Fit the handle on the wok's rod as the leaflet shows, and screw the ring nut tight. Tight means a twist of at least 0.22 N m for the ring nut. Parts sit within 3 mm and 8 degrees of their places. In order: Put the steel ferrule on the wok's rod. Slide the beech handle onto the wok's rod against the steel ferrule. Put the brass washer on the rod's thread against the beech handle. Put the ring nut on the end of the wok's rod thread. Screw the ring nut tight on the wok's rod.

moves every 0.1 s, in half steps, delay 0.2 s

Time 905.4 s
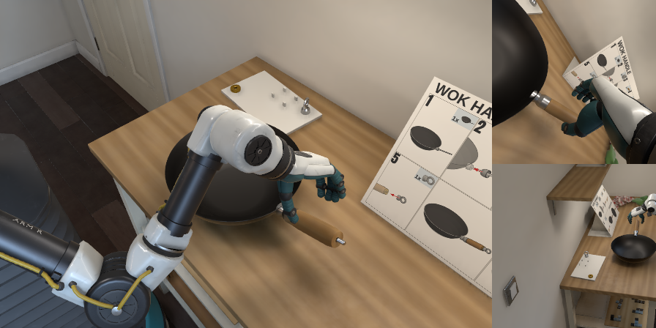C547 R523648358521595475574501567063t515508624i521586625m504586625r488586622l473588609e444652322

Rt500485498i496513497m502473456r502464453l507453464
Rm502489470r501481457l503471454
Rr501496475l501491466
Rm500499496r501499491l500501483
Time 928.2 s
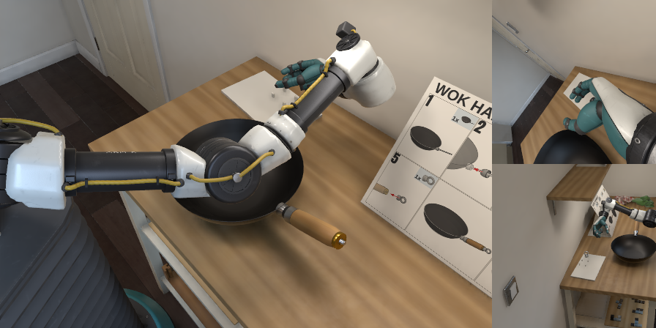C547 R518639438410539521532524592042t515518624i524575625m506575626r490540566l479539560e487626361

R499502504493506492500
R506510511486514481500
R514524525473526467500
R520538538462538453500
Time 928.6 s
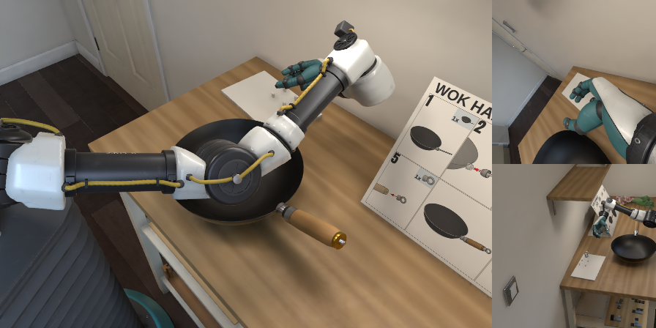C547 R518639439412542522535526590042t515518624i524575625m506575626r490540566l479539560e487627360

R523540545458542446500
R523538545460542446500
R520538544463540449500
R520538544463540451500
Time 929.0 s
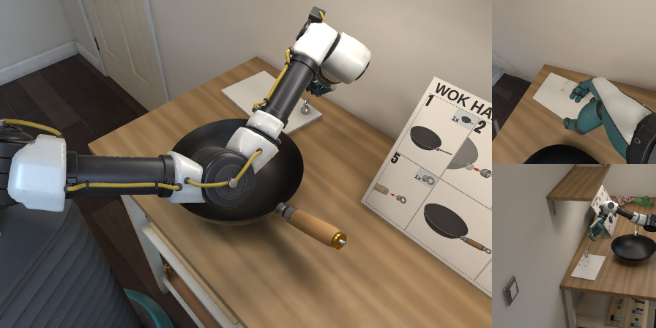C547 R524648446435571527563531572042t515518624i524575625m506575626r490540566l479539560e484633363

R520538544461540451500
R520538544461540451500
R516540543461538451500
R515538541464536455500
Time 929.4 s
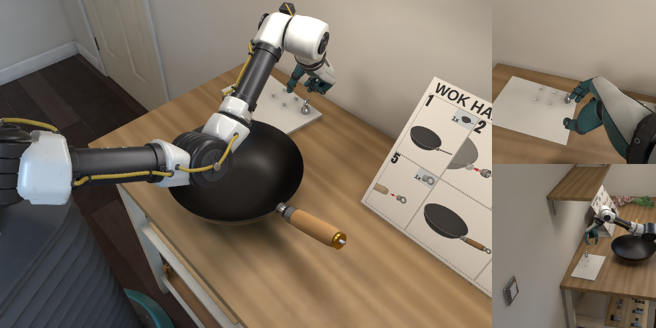C547 R530657454467592520587521545042t515518624i524575625m506575626r490540566l479539560e473639378

R511530534469528462500
R508520525478520471500
hold
R499502503
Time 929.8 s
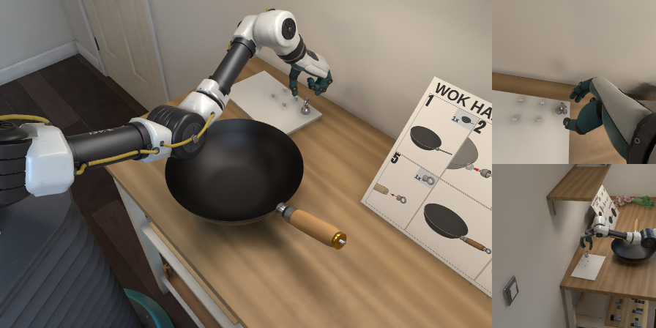C547 R534664461496600503597504522042t515518624i524575625m506575626r490540566l479539560e460638396

hold
hold
hold
hold
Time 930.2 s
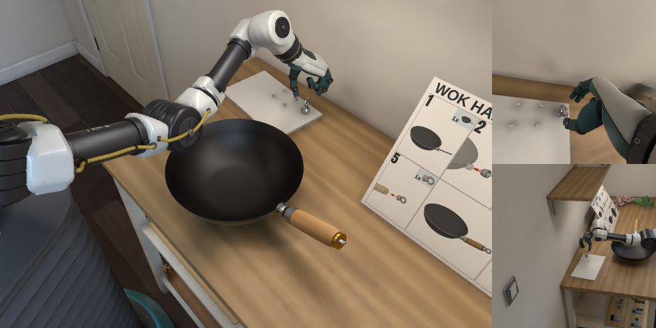C547 R535665462500600500598500519042t515518624i524575625m506575626r490540566l479539560e458636399

hold
R498496501
hold
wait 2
R495508497
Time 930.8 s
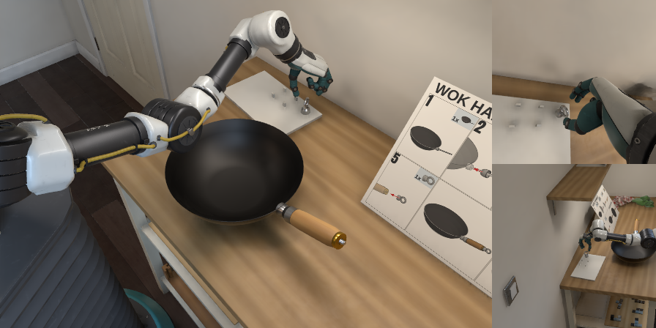C547 R535665462500600500598500519042t515518624i524575625m506575626r490540566l479539560e458636399

R497522497497500499500
R497540497
R497548497
R497550497
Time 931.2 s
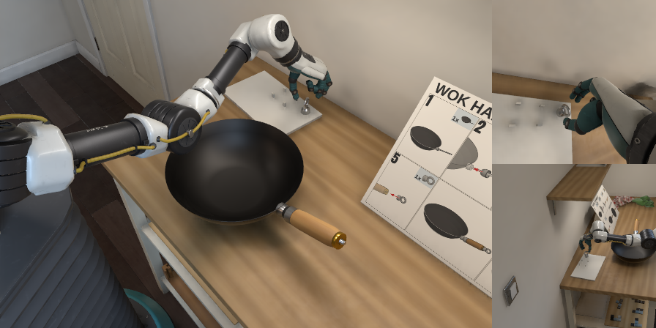C547 R535668462500600500598500520042t515518624i524575625m506575626r490540566l479539560e458637399

R497542497
R497526499
R496516499
hold
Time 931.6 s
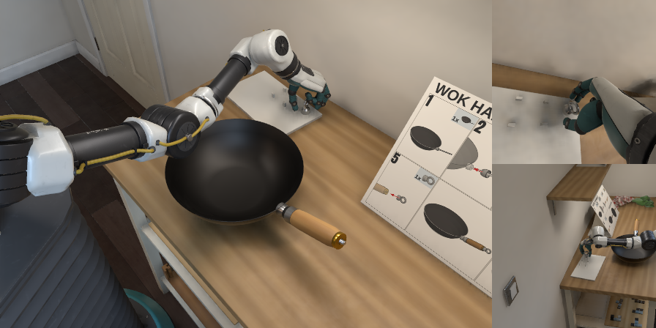C547 R535677462500600499598500519042t515518624i524575625m506575626r490540566l479539560e457639398

hold
hold
Rt500507500i500495501m500494500
Rt500513500i500489501m500488500
Rt500513500i500488500m500487500
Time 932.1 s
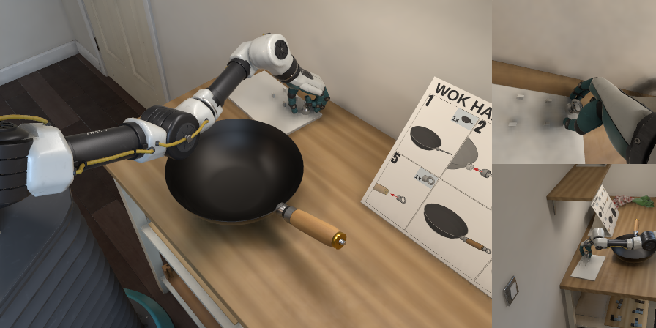C547 R535679462500600499598500519042t515518624i524575625m506575626r490540566l479539560e456640398

Rt500512500i500486500m500487500
Rt500504500i500493500m500494500
Rt500500499i500498499m500498499
R497498497t501507497i499497498m500496497r500500499l500500499
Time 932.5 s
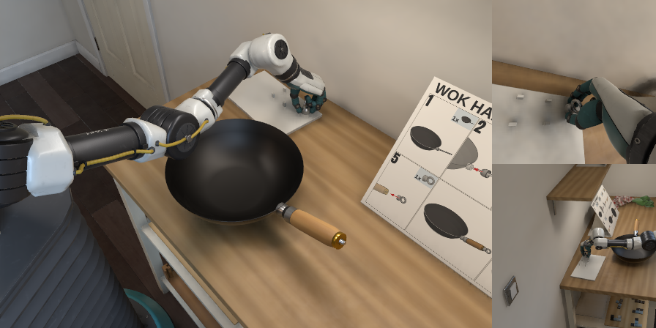C547 R535679462500600499598500519018t515530625i524563626m506563626r490540566l479539560e456640398

Rt501515495i499495497m499493496r500500497l500500497
Rt502519494i498492497m499492496l501500497
Rr500500497
Rt501517495m500492497r500500497l501501497
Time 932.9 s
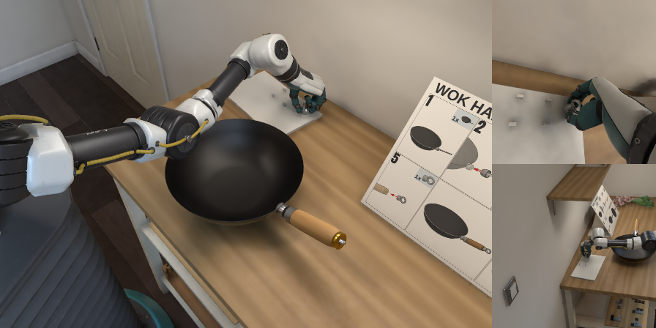C547 R535679462500600499598500519016t515530624i524561625m506561625r490540564l479539558e456640398

Ri499492498
Rr500500497
R497496499r500500497l500500498
hold
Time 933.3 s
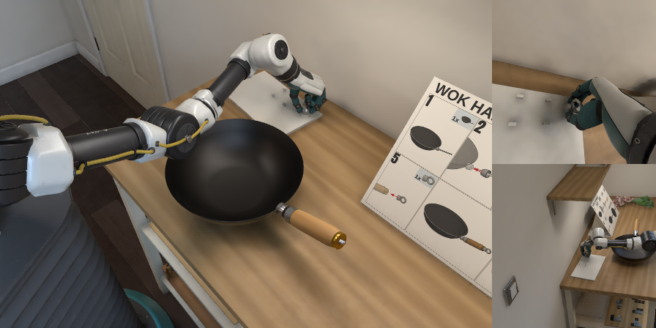C547 R535679462500600499598500519015t515531624i524561625m506561625r490540561l479540555e456640398

Rr500501497l500500498
R497492499
R497488499
R497476499r500501499l500501499
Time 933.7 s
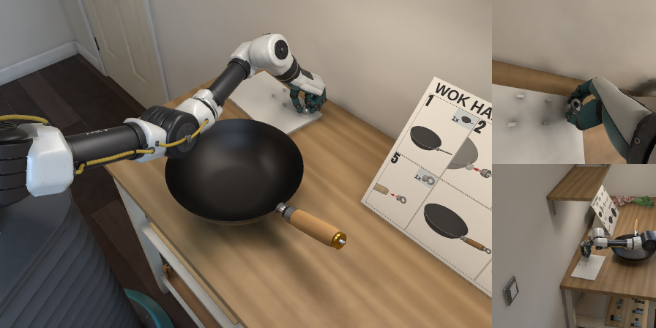C547 R535679462500600499598500519015t515531624i524561625m506562625r490540558l479540553e456639398

R497464499
R497452497
R495444497r499501499l500501499
R496442499
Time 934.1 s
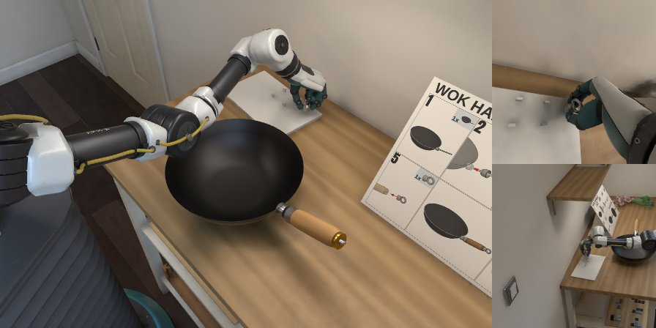C547 R535675462500600499598500520015t515531624i524561625m506562625r490541557l478541552e457639398

R497448499
R497464499
R497480497
hold
